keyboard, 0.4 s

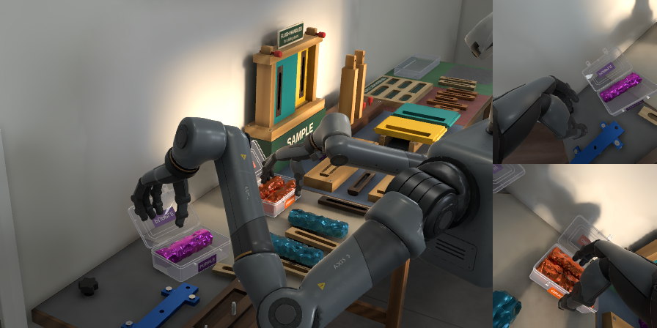R 109 763 1593, -14 99 7, -86 -16 49, 80, tips 17 -2 124, 28 94 125, 6 95 125, -17 95 121. L -144 632 1170, 1 100 -1, 78 -1 -62, 48, tips 17 -14 124, 26 -79 125, 6 -79 124, -15 -79 121. Base. Camera 826, 1 41 91, 100 -2 0

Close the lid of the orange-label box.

R> a3 r35 w2 x1 L> x1
